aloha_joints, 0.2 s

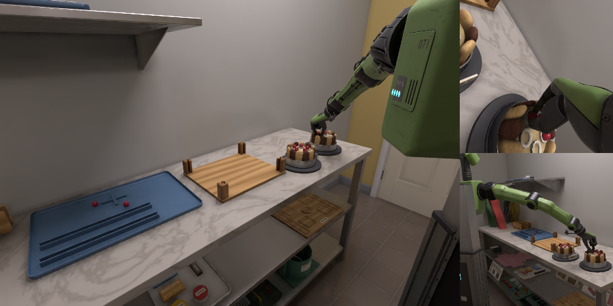R joints -54 74 36 17 90, 92 -842 915, -21 -31 -93, 82 -57 0, 4, tips 15 34 125, 16 62 126, 7 44 66, -10 42 59. Torso joints 792. Base. Camera 325 418 1323, 18 -90 -39, -98 -19 -3
[-0.949, 1.294, 0.622, 0.293, 1.564, 0.04, 0.015, 0.034, 0.125, 0.016, 0.062, 0.126, 0.007, 0.044, 0.066, -0.010, 0.042, 0.059, 0.792, 0.000, 0.000, 0.000]

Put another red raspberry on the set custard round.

[-0.948, 1.294, 0.622, 0.294, 1.563, 0.07, 0.015, 0.031, 0.125, 0.015, 0.064, 0.126, 0.007, 0.044, 0.067, -0.010, 0.042, 0.059, 0.791, 0.000, 0.000, 0.000]
